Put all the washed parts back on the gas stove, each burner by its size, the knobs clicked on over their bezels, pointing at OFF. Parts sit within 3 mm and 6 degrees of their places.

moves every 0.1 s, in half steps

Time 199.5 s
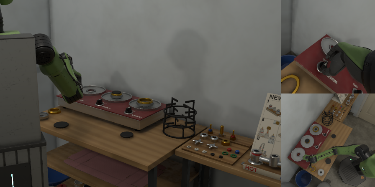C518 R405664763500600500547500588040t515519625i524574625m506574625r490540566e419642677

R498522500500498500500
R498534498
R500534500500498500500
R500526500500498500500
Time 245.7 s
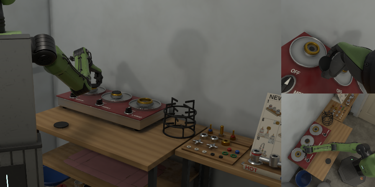C518 R434658769500600500563500577059t515509625i524583626m507584625r490542556e429633680

hold
hold
R495498515500494500500
R489498533500488500500
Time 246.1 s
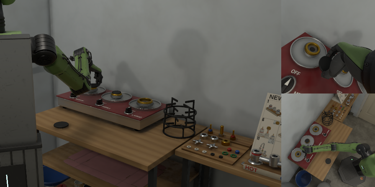C518 R434658769500600499562501578059t515509625i524583626m507584625r490542556e428633680

R483496554500482500500
R480496566500478500500
R479494570500476500500
R478496566500476500500
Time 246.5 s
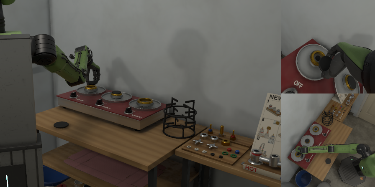C518 R430658782500600499550501587059t515509625i524583626m507584625r490542556e421625689

R483496556502480500500
R486496544502484500500
R491496529502488500500
R494496519
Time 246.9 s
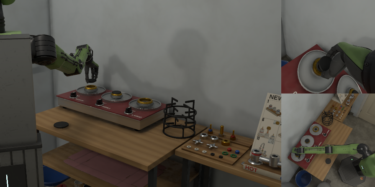C518 R427657792500600499538501592059t515509625i524583626m507584625r490542556e416614696

R497498508502496500500
R498498502502498500500
hold
hold
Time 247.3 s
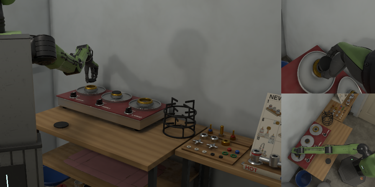C518 R427657793500600500537500593059t515509625i524583626m507584625r490542556e416613696

R500498500
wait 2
R500510500500502502500
R498522500502504504500t502515499i500492499m499492499r500501500
R498530500
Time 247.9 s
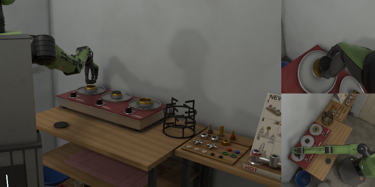C518 R427660793499600501539500592059t515509625i524582626m506584625r490543556e416613696

R498530500
R500524500
R500518500t500511499i499495499m500495499
R500510500t500504500i500498500m500498500
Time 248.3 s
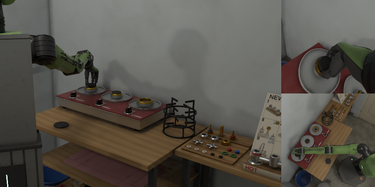C518 R427665793498600501539500592060t516509625i524582625m506583625r490543556e415613696

R498504500500500500500t500499500i500501500m500501500
Rt500498500i500502500m500502500
Rt500497500i500503500m500503500
Rt500496500i500504500m500504500
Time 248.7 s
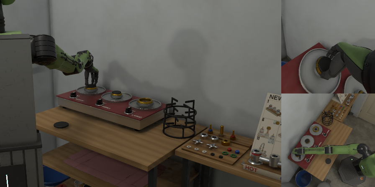C518 R426665793498600501539500592066t516505625i524585625m506586625r490543556e415613696

Rt500497500i500505500m500505500r500498504
Ri500504500r500497506
Rt499500500r500498507
R500496498r500499506
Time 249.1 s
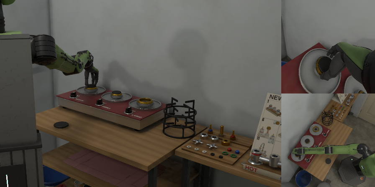C518 R426665793498600501539500592072t516503625i524590625m506590625r490540562e415613696

R500480500m501500500
R500464498498502500500t500496500i499505500m501504500r500500502
R495458486498504500500t500494500i499506500m500506500r500500501
R489464469498506498500i500505500m500505500
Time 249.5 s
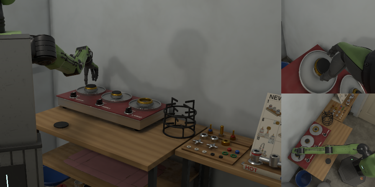C518 R426658792498600500541501591082t515499625i523595625m506595625r490540566e416614696

R485482451498508498500
R482498437498508498500
R477512426498506498500
R474516416498504498500
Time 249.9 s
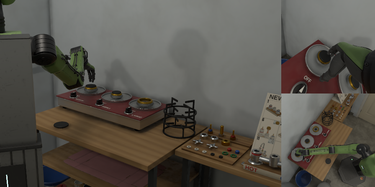C518 R422658778500600499545501589084t515497625i524596625m506596625r490540566e419628687

R471520408500502498500
R468524403500500498500
R468526397500496498500
R468526397500494498500
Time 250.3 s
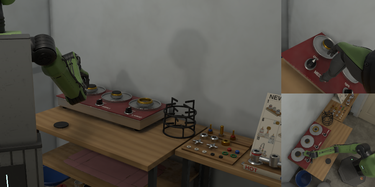C518 R416663757502600500544499590084t515497625i524596625m506596625r490540566e424643672

R468526397500492498500
R466526397500490500500
R466524395500486500500
R466524395500484500500
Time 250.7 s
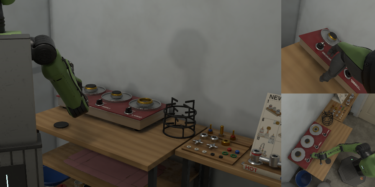C518 R409668736503600502537498593084t515497625i524596625m506596625r490540566e429652655

R468524395500482500500
R468526395498482502500
R468526397498478502500
R470528398498476502500
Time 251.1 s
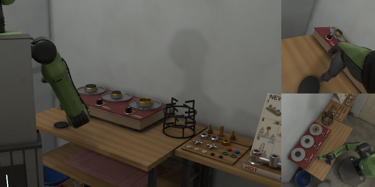C518 R403673714502600502523498597084t515497625i524596625m506596625r490540566e432657636

R473534408498478502500
R477538424496480502500
R483538451496484502500
R490534475498490502500
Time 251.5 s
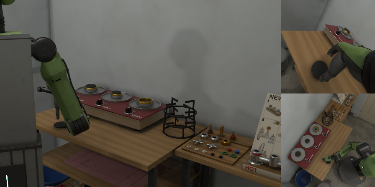C518 R399680700500600501510499599084t515497625i524596625m506596625r490540566e434658619

R497522490
hold
hold
hold
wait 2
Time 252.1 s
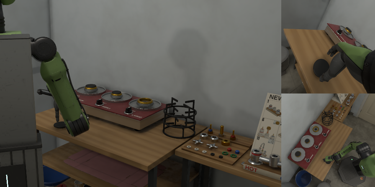C518 R399682700500600500509500600084t515497625i524596625m506596625r490540566e434658616

hold
R500514500500498500500
R500528500500496498500
R500540500500494498500
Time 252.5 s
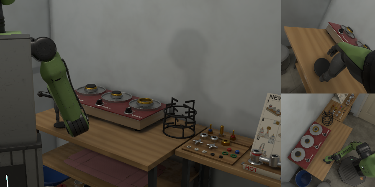C518 R399684700500600500508500600084t515497625i524596625m506596625r490540566e434658615

R500544500500494500500
R500540498500494500500
R500528498500496500500t500503500i500496500m500496500
R500514500t500504500i500495500m500495500
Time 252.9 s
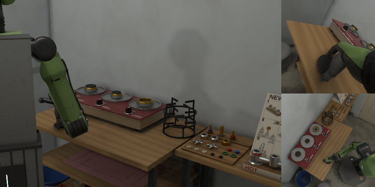C518 R399692700500600500504500600082t515498625i524595625m506595625r490540566e434658612

R500506500t500504500i500495500m500495500
R500502500t500504500i500495500m500495500
Rt500504500i500495500m500495500
Rt500499500i499500500m500495500
Rt500502500i500499500m500499500
Rt500509501i500496501m500497500r500500499
Rt500515500i500493500m500495499r500500497
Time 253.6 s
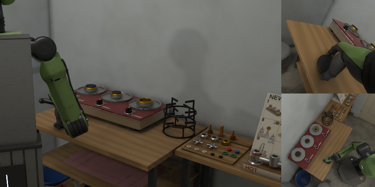C518 R399693700500600500504500600073t515502625i524590626m506590625r490540565e434658611

Rt500516500i499492500m500493499
Rr500500497
Rt501514500i499492500m500492500r500500497
hold
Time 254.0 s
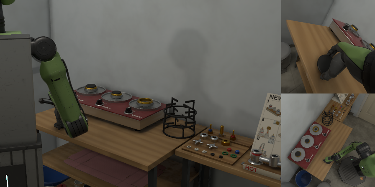C518 R399693700500600500504500600071t515503625i524589625m506590625r490540561e434658611

R498490500r500500497
R498472500500502500500
R500444502500508500500r500501497
R504418504500514500500
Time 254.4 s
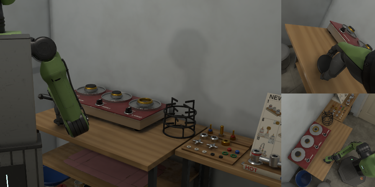C518 R399688700500600500506500600071t515503625i524589625m506590625r490541558e434658613

R515408513502520498500
R532416523502528498500r500501499
R545434530502536496500
R554454535500538496500
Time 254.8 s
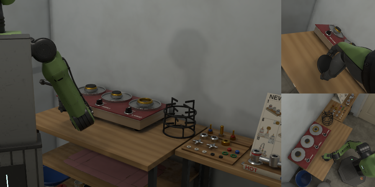C518 R406670704502600501529498596071t515503625i524589625m506590625r490542556e438656627

R556470537500538496500r500501499
R558482537500538496500
R558486537500538496500
R560486536502540496500
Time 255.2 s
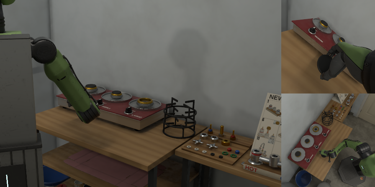C518 R418666712505600500554498584071t515503625i524589625m506590625r490543555e443652638

R560486536502540498500
R558486537502538496500
R562486540502538496500
R571486545501538494500
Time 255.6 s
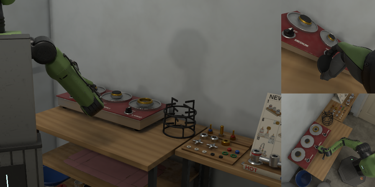C518 R431663720507600499575496566071t515503625i524589625m506590625r490543555e447647646

R577486549501538494500
R581482552503538494500
R586480554504538496500
R583480550502538498500
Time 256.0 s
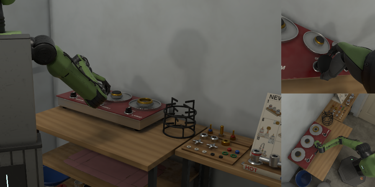C518 R448660731509600498590492542071t515503625i524589625m506590625r490543555e449640656

R579482547500538500500
R576480541500538502500
R572480535500538504500
R565480530503536506500
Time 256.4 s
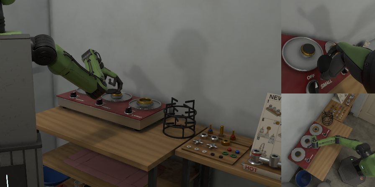C518 R463657739506600495599495516071t515503625i524589625m506590625r490543555e449633666

R569480531503532506500
R582480538505524506500
R588486542507514505500
R584496540506506503500
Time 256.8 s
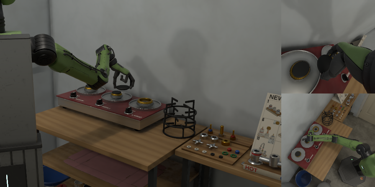C518 R480654747501600497600499500071t516503625i524589625m506590625r490543555e449623675

R565508532506500501500
R538518518504496500500
R517518508
R504510504
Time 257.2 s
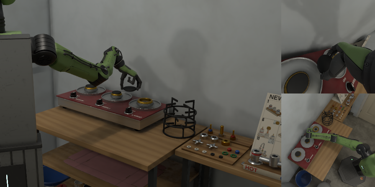C518 R488657751500600500600500501071t516503625i524589625m506590625r490543555e450619678

hold
hold
hold
B500500495
R498498500500500500500 B500500481
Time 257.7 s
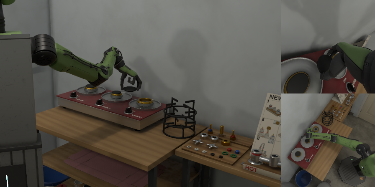C518 R488657751500600500600500501071t516503625i524589625m506590625r490543555e450620677

R500500498 B500500463
R504498498 B500500453
R506498497 B500500456
B500500471
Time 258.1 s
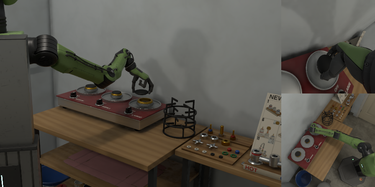C518 R507657735500600500599500490071t516503625i524589625m506590625r490543555e460620667

hold
R492498503
hold
hold
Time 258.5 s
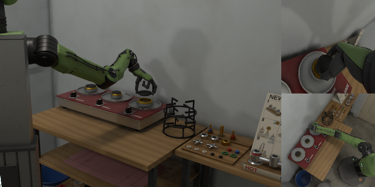C518 R509657733500600500599500488071t516503625i524589625m506590625r490543555e461620665

hold
hold
R498498500
hold
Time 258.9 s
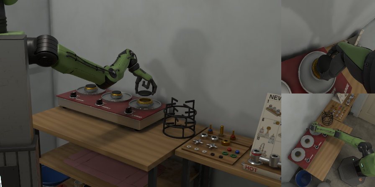C518 R509657733500600500599500488071t516503625i524589625m506590625r490543555e461620665

hold
hold
R502498498500502500500
R504498496500504500500
hold
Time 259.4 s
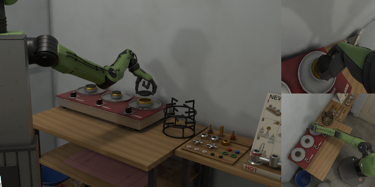C518 R509657733500600500599500487071t516503625i524589625m506590625r490543555e461620665

hold
hold
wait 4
R500510500500496498500
R500522500498492498500
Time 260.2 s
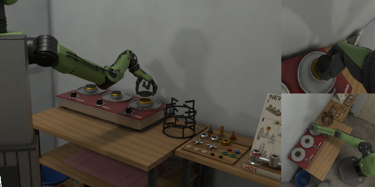C518 R509659732500600500599500488071t516503625i524589625m506590625r490543555e461620665

R498530500
R498530502500496500500
R498524500
R500518500500498500500t500511500i499494500m500495499
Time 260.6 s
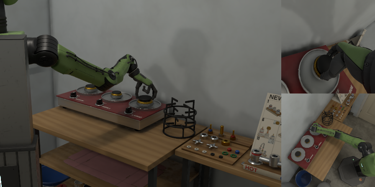C518 R509664733500600499600499491071t516503625i524589625m506590625r490543555e460622664

R500510500t500504500i500498500m500498500
Rt500499500i500501500m500501500
R498500500t500498500i500502500m500502500
Rt500497500i500503500m500503500
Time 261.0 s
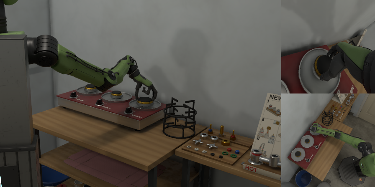C518 R509665733500600499600500491075t515501624i524591625m506591625r490543555e460622664

Rt500496500i500505500m500505500
Ri500505500m500505500r500498505
Rt500499500m500503500r500499505
Rr500499505
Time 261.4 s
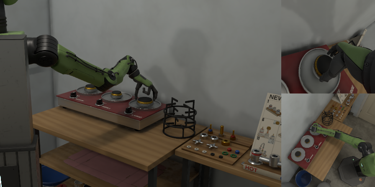C518 R509665733500600499600500491084t515497624i524596625m506596625r490541559e460622664

R500496500r500499505
R500478500r500499505
R502456498500504500500t500505500i500496500m500496500r500499504
R511434487500512498500t500512500i500488500m500488500
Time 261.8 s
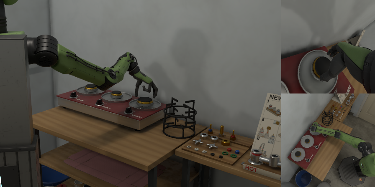C518 R509660732500600499599500489078t515501624i524593625m506594625r490540566e461621665

R521422472500520498500t500512500i500488500m500488500
R532436455498530498500t500512500i500488500m500488500
R539460444498538498500t500511500i500488500m500488500
R542480440498540496500t500510500i500488500m500488500
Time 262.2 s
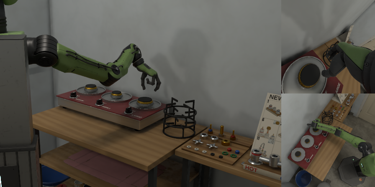C518 R515649724502600498595498470050t515514624i524578625m506579625r490540566e465615664

R544488439498540496500t500509500i500488500m500488500
R544494437498540496500t500509500i500495500m500495500
R544496435496540496500t500508500i500495500m500495500
R544498433495540494500t500502499m500497499
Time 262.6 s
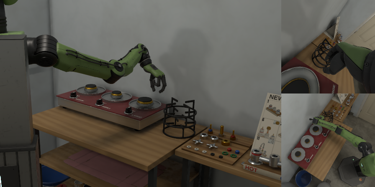C518 R526647710503600495581494441026t515526625i524567626m506567625r490540566e469611661

R546498431495540494500t500502500m500497500
R551496425495538494500t500503499i500498499m500498499
R553494421495538494500t500509498i499496499m500497499r500501498
R553494421495536494500t500501500i500499500m500499500r500501500
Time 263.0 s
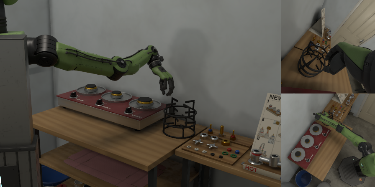C518 R536646694505599491561490422017t515532623i523563625m506564624r490541565e473607659

R549496425495530494500t500503500i500498500m500498500r500500499
R538498440495520494500t500497502i500502501m500501501r500500501
R524498459498512496500t500498501
R512498481498506498500i500502500r500500501
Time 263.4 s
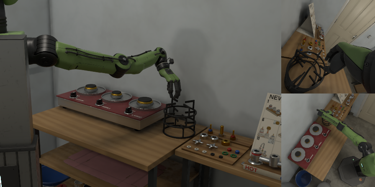C518 R543646683507599488550486414020t515529625i524564626m506564625r490541566e476603656

Rm500501500
Rt500499500
hold
R498500500500500500500
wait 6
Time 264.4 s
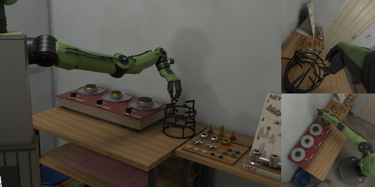C518 R544646682507599488549486414022t515528625i524565625m506565625r490540566e476603656

R498518504
R497536506500498500500
R496544504500496500500
R500538502t500505500i500497500m500496500
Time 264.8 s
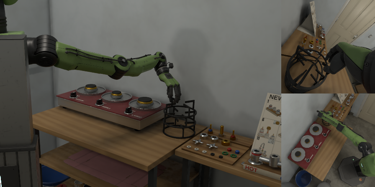C518 R543653683507599488551486415022t515528625i524565625m506565625r490540566e475605657

R500524500t500506500i500496500m500495500
Ri500496500m500495500
R500500500t500505500i500496500m500495500
Rt500505500i500496500m500495500
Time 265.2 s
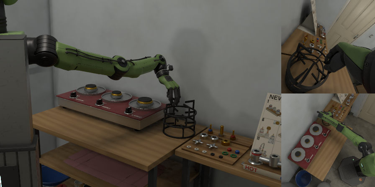C518 R543655683507599488551486415009t515535625i524560625m506558625r490540566e474606657

Rt500505500i500495500m500495500
Rt500505500i500495500m500495500
Rt500501500i500497500m500499500
Rt502523490i498490496m499490494r500500499
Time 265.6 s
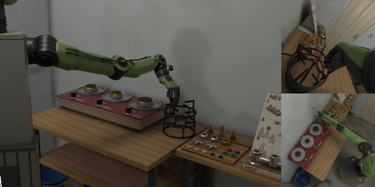C518 R543655683507599488551486415003t515538625i524556626m507555626r490540566e474606657

Rt506543474i495480490m498480487r500500497
Rt510553457i494472483m497473480
Rt509551459r500500497
Rt509552458i490473484m497471480r500500497
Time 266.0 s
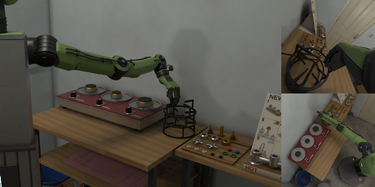C518 R543655683507599488551486415000t515542624i524555625m506555625r490541562e474606657

Rt510551459i493471483r500500497
Rr500500497
hold
Rr500501497
hold
